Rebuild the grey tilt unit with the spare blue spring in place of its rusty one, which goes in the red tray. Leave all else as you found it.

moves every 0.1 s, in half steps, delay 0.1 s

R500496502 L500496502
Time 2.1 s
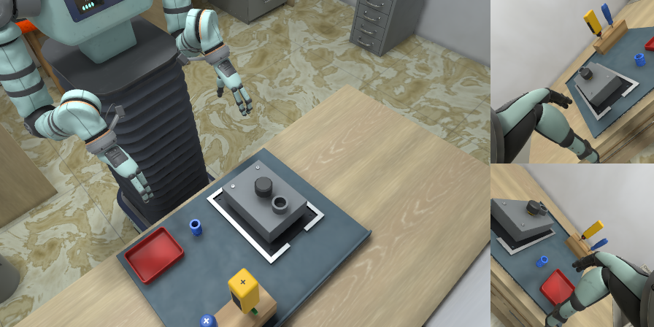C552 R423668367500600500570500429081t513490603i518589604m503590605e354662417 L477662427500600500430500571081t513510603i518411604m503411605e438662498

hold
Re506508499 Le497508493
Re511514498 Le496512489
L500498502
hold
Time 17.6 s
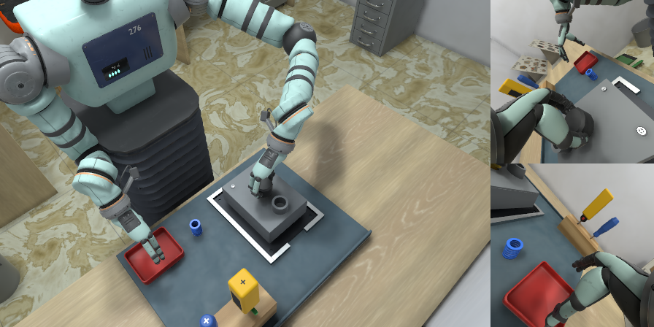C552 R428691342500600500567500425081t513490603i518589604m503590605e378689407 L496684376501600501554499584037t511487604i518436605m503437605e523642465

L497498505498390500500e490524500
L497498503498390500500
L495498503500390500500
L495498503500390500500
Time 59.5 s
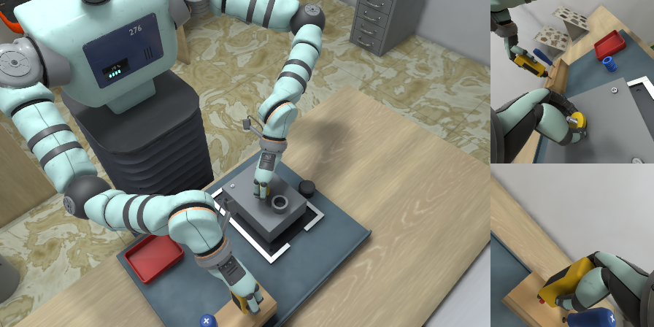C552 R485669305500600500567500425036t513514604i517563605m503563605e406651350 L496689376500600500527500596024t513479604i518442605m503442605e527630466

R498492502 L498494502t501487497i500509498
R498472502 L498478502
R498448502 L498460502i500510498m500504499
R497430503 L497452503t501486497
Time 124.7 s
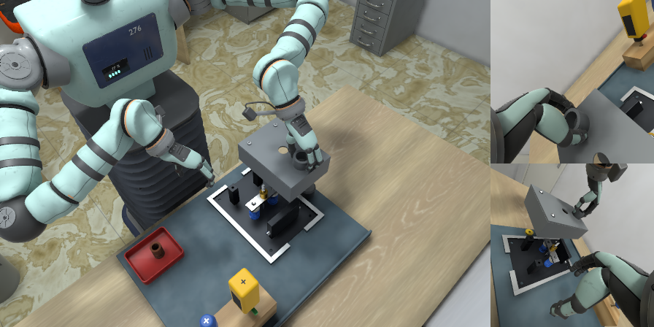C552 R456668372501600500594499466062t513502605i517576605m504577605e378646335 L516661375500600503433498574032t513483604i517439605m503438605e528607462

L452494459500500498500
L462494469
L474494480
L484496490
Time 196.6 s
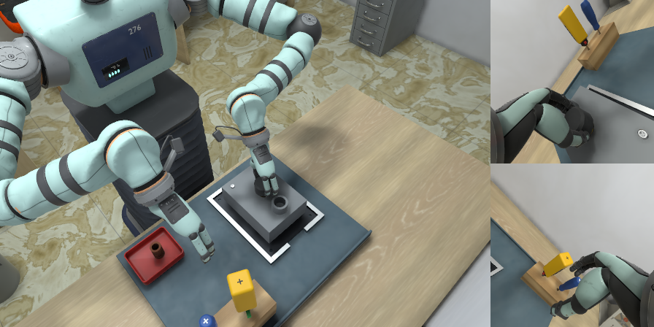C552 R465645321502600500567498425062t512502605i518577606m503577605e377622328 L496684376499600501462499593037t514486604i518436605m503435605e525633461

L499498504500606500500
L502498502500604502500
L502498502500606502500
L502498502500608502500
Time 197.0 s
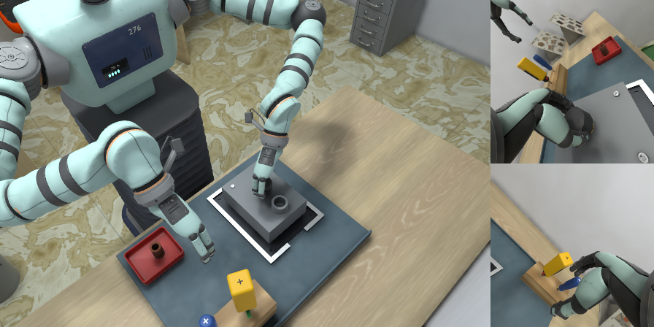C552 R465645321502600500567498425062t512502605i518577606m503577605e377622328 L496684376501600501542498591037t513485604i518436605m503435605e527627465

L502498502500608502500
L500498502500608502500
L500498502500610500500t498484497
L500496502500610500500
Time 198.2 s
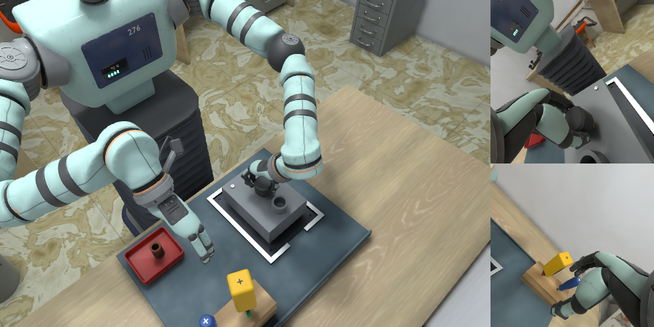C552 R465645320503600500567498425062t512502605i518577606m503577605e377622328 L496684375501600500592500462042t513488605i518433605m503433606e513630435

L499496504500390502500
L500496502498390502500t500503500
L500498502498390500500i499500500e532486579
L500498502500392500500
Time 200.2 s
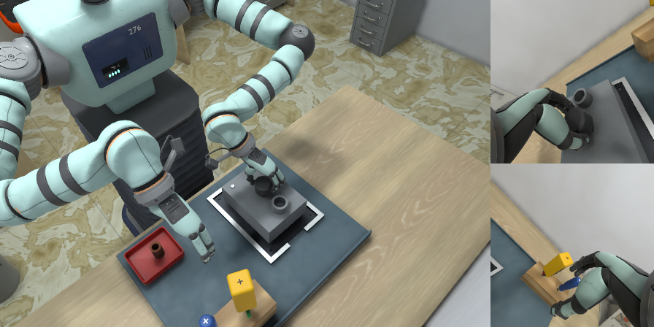C552 R465645321502600500567498425062t512502605i518577606m503577605e377622328 L496684376500600500406500533040t512488604i518435605m503435605e518631443

L500498502500590500500t502483497i499512498m501506499
L502498502500606500500
L500498502500610500500e531482572
L500498502500610502500t500483497
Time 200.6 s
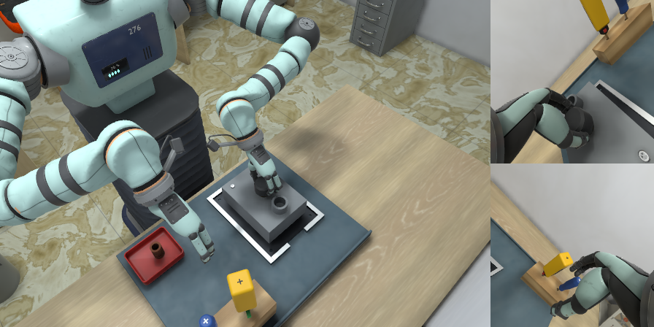C552 R465645321503600500567498425062t512502605i518577606m503577605e377622328 L496684376500600501439499579038t513487604i517436605m503437605e524632456

L499498504500608502500
L499498504500604502500
L500498502500602502500
L502498502500602500500
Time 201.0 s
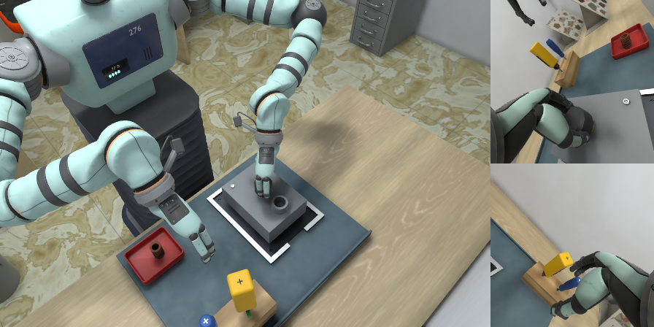C552 R465645321502600500567498425062t512502605i518577606m503577605e377622327 L496684376500600501516499599037t513486604i517436605m503436605e528625465

L500498502500604502500
L500498502500608502500
L500498502500610502500
L498498502500610502500
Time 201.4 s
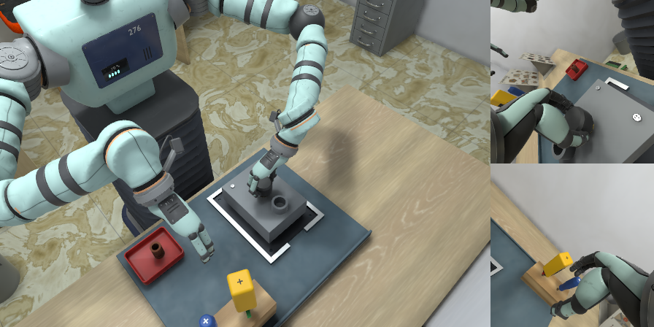C552 R465645321502600500567498425062t512502605i518577606m503577605e377622327 L496684376501600501582499557037t513486604i517435605m503436605e525628458

L498498502502608500500
L498498502502608498500
L497498503500608498500t499487498i500510499
L499496504500594500500t500495500i500504500m500502500
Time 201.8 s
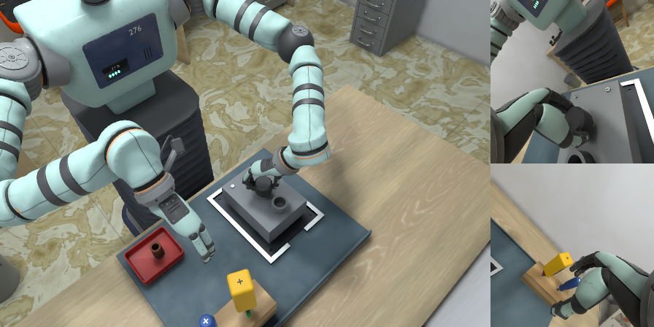C552 R465645321502600500567498425062t512502605i518577606m503577605e377622327 L496684376500600500597500477037t513486604i517435605m503436605e516629439

L500496502500570498500t501500500i500499500m500499500
L500498502500502498500t500501500i500499500
L499498504500430498500t500502500i500498500m500498500e532504540
L501498506500398500500t500502500i500498500m500497500
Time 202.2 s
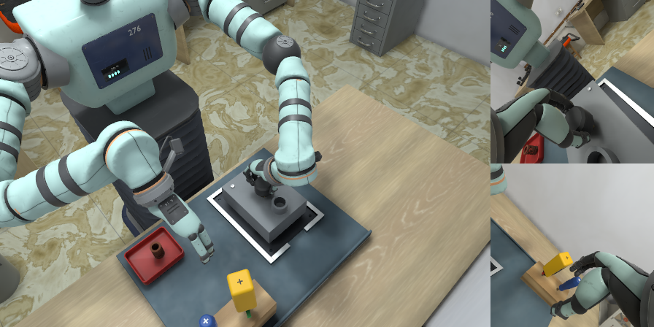C552 R465645321503600500567498425062t512502605i518577606m503577605e377622327 L496684375500600500579500439040t513487605i518433606m503435606e509628430

L501498504500392500500t501504500i500495500m500494500
L500496502500390500500
L500496502500390502500t500503500i500498500e544500587
L500496502498390502500m500499500
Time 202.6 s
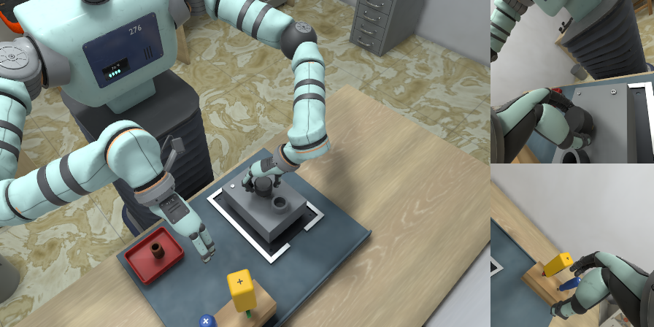C552 R465645321502600500567498425062t512502605i518577606m503577605e377622328 L496684376501600501599499515049t513491605i518429606m503430606e521630448

L500498502498390500500
L499496504500394500500
L497496503498400502500
L493496503498404502500e502500517
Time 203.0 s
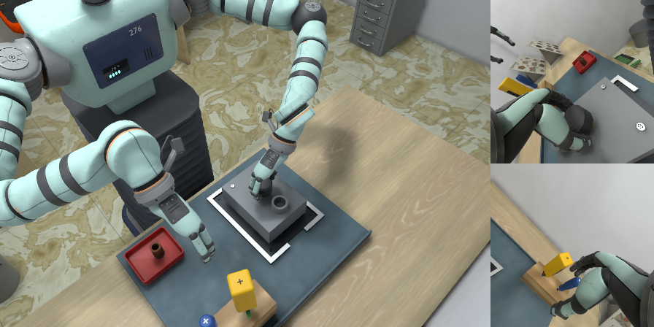C552 R465645321502600500567498425062t512502605i518577606m503577605e377622327 L497685376501600502556498583051t513492605i518429606m503429605e528624462

L494496501500402502500e495536505
L498496500498398500500
L500496500498394500500
L500496500498392498500
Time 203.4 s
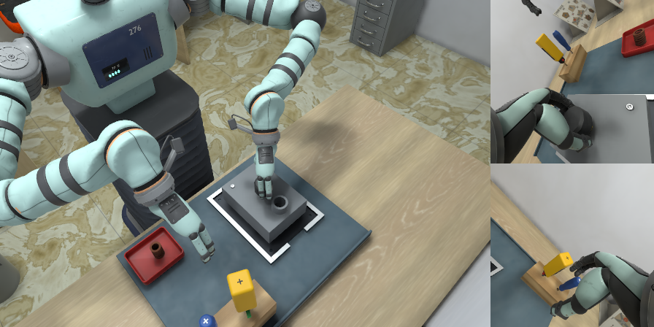C552 R465645321502600500567498425062t512502605i518577606m503577605e377622327 L496684376499600501483498599051t513492605i518429606m503429605e527628464

L500496500500390498500
L498496500500400498500t500495500i500504500m500505500
L498498502501418496500i500509500
L498498502501444496500m500505500
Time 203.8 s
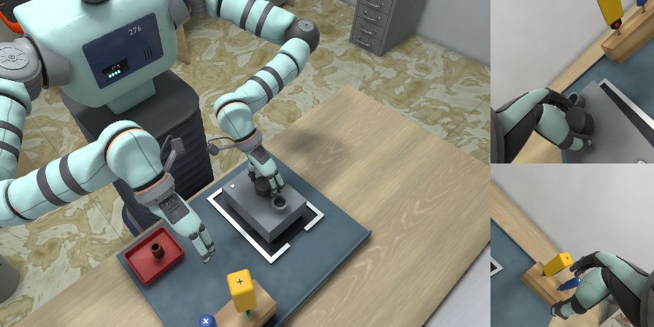C552 R465645321502600500567498425062t512502605i518577606m503577605e377622327 L496684376498600499417499556049t513492605i518430606m503430605e521632450

L500496502500474498500t500501500m500505500
Lt500497499i500502499m500501499
L499496504t500490499i500506499m500502499
Lt501483498i499510498m500503499
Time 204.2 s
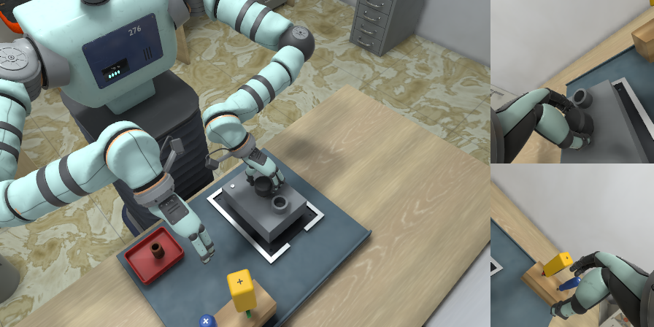C552 R465645321502600500567498425062t512502605i518577606m503577605e377622327 L496684375500600499406500533041t513490605i518436606m503436605e518632444

L499496504502524500500t501484498i499511498m500504499
L499498504502568500500t500483497i499513497m500506499e525508555
L501498504500600500500
L501498504498608500500
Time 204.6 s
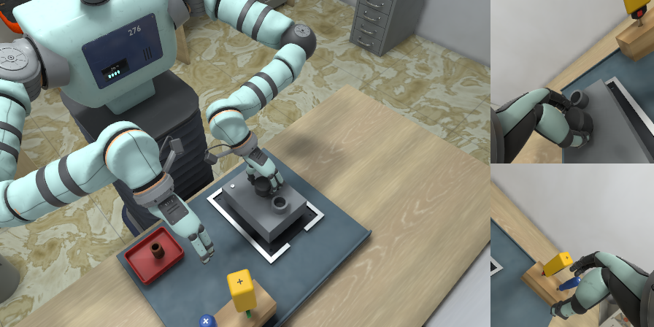C552 R465645321503600500567498425062t512502605i518577606m503577605e377622328 L496684376499600501416499555037t514486605i518436605m503436605e521632449

L501498504498610502500
L501498504500612502500
L501498504500608500500
L501498504500602500500
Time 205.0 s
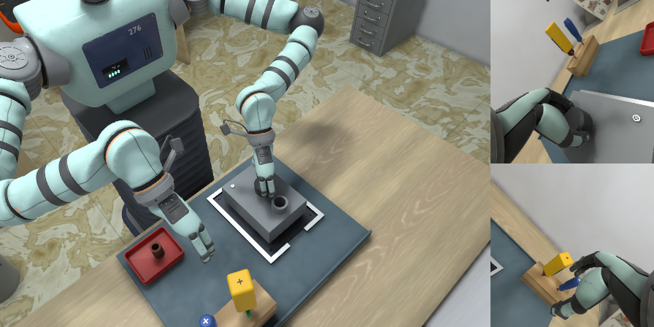C552 R465645321503600500567498425062t512502605i518577606m503577605e377622328 L496684376499600501485499599037t514486605i518436605m503437605e527629464

L503498503500600502500
L504498501500604502500
L502496500498608502500
L502496500498608502500
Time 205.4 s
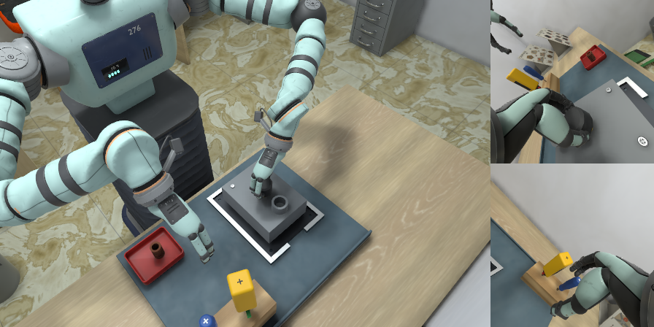C552 R465645321503600500567498425062t512502605i518577606m503577605e377622328 L496685376501600502559498580037t515486604i518436605m503436605e527626462

L500498500500610502500
L500496500500610500500t497485497i499514498m501506499
L500496500500610500500
L500496500500610500500
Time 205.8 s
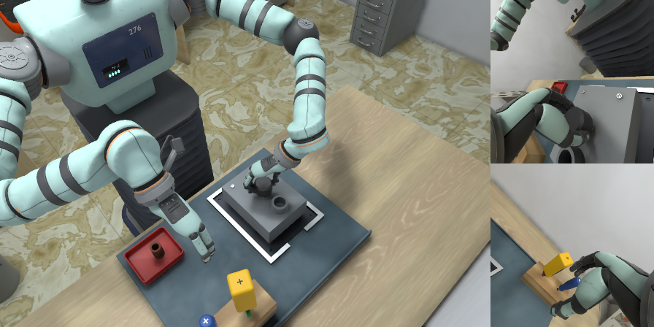C552 R465645321502600500567498425062t512502605i518577606m503577605e377622328 L496685376500600500599500510037t514486604i518436605m503436605e520630447

L498496500500604500500t499491499i500509499m500504499
L498496500500588500500t501499500i500501500m500501500
L498496502500546498500t501501500i500499500m500499500
L498496502500472498500t500501500i500498500m500498500
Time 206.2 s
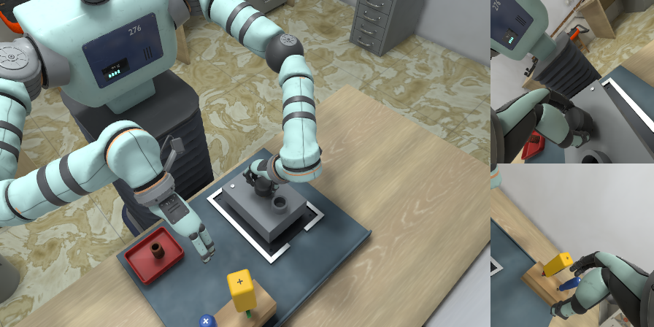C552 R465645321502600500567498425062t512502605i518577606m503577605e377622328 L496685376500600500579501439038t514486605i519435606m503436605e509628430

L500498502500414500500t499502500i500498500m500498500e544506553
L501498504498396500500t499502500i499498500m500497500
L501498504500392500500t499504500i499496500m500495500
L499496504500390502500
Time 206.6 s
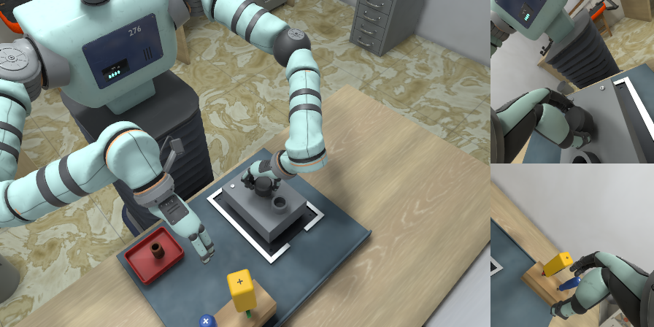C552 R465645321502600500567498425062t512502605i518577606m503577605e377622327 L496685376501600501598499482043t514489605i518433606m503433605e517629440

L500496502498392500500
L500496502498392500500t499501500
L500498502498392500500e526468561
L500498502498396502500
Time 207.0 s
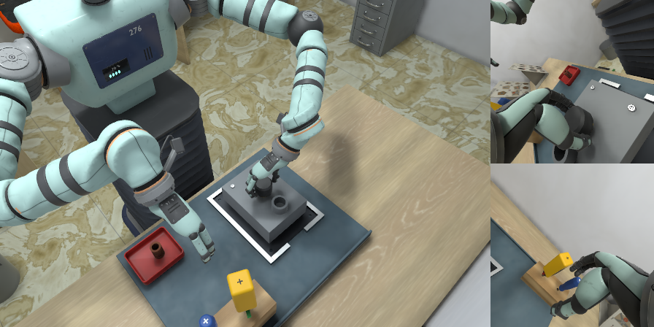C552 R465645321502600500567498425062t512502605i518577606m503577605e377622327 L496685376501600501579498561050t513492605i518429606m503429605e526629458

L497496503498402502500
L495496503500404502500e499516512
L496498501500402500500
L500496500498396500500
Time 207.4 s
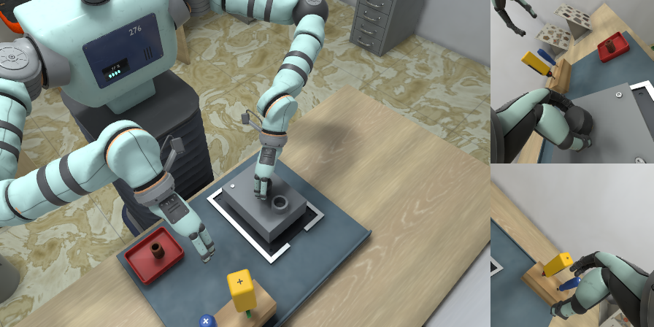C552 R465645321502600500567498425062t512502605i518577606m503577605e377622327 L496685376500600502515498599050t513492605i518429606m503429605e528624465

L500496500498392500500
L500496500498390498500
L498496500501392496500t500498500m500502500
L498496500501408496500t500495500i500506500m500505500
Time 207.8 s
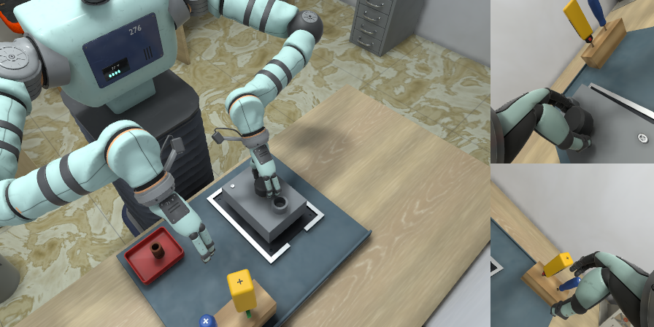C552 R465645321502600500567498425062t512502605i518577606m503577605e377622327 L496685376498600500438499578050t513492605i518429606m503429605e524631456

L500496500500426498500i500509500
L500498502502456498500t500495500m500505500
Lt500496500m500505500
L499496504500498498500i500504499m500501500
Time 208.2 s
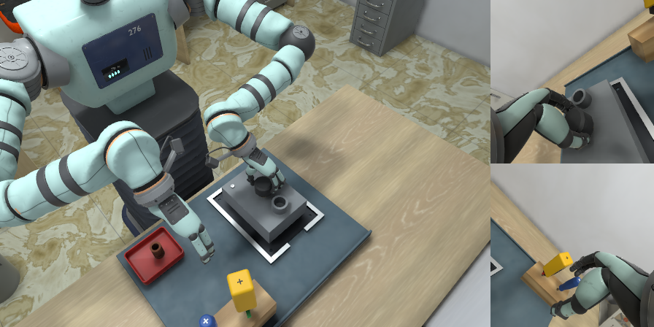C552 R465645321502600500567498425062t512502605i518577606m503577605e377622327 L496684375499600499406500535041t513488605i518435606m503434605e518632444

Lt501490498i500508498m500502499
Lt501483497i499512497m500504498
L499498504500504500500t501484497
L499498504500540502500t501483497i499513498m500506499
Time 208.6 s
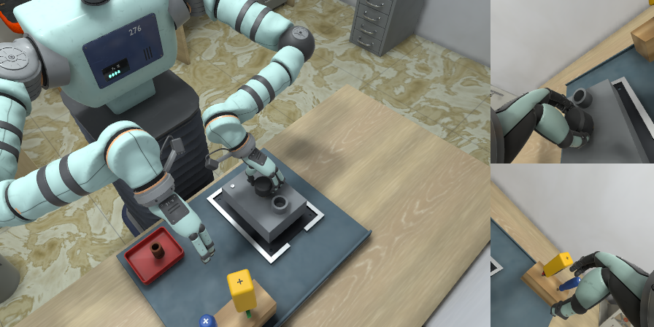C552 R465645321502600500567498425062t512502605i518577606m503577605e377622327 L496684376500600500406500534038t513486604i518436605m503435605e518632444

L499498504502584502500t501484497
L499496504500604500500e534498579
L499498504498610500500
L499498504500610500500
